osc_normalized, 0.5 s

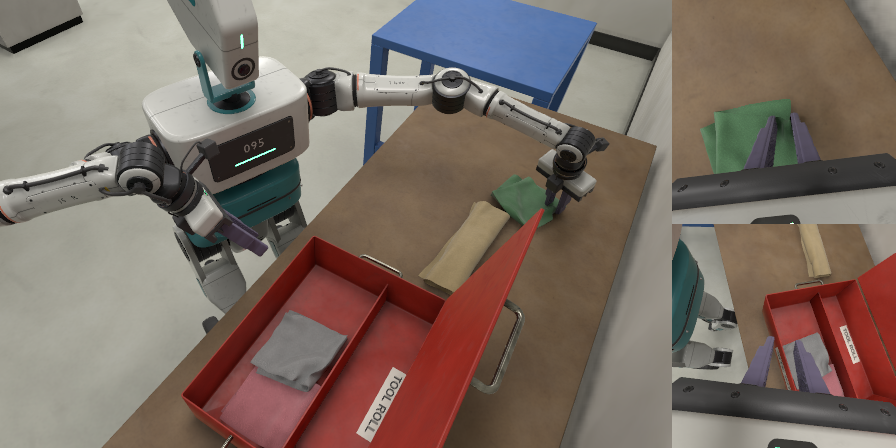R 352 -115 228, 18 50 -85, 98 -4 18, 33. L 533 654 19, -2 31 -95, 100 -2 -3, 24. Base. Camera 870 -297 904, -53 38 -76, 57 82 1

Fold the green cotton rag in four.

[0.000, 0.000, 0.000, 0.000, 0.000, 0.000, 0.48, -0.003, -0.002, 0.001, -0.002, 0.000, 0.003, 0.80, 0.000, 0.000, 0.000]
